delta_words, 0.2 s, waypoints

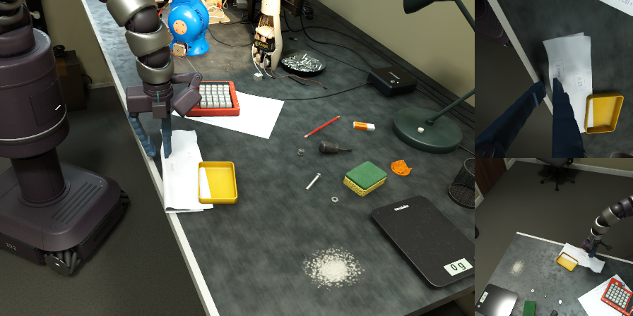R -132 691 821, 4 100 1, 98 -4 18, 20. Camera 713, 5 65 76, 100 -8 0

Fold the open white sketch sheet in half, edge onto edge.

R down 7 tipaway 0
